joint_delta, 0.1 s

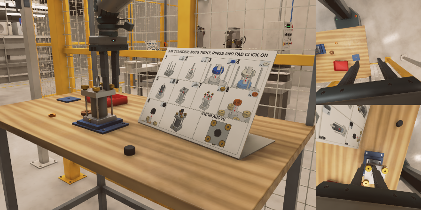R joints 88 52 -103 119 -98 78 160, 516 -260 983, 0 0 -100, -100 2 0, 31. L joints 118 57 -94 98 -72 107 -136, 560 383 1296, -1 -1 -100, -1 100 0, 70. Torso joints 815. Base. Camera -100 -953 1140, 76 60 -24, 62 -79 -1

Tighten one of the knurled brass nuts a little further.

R512502507505514511489507 L500500500501500500500500 B500500500
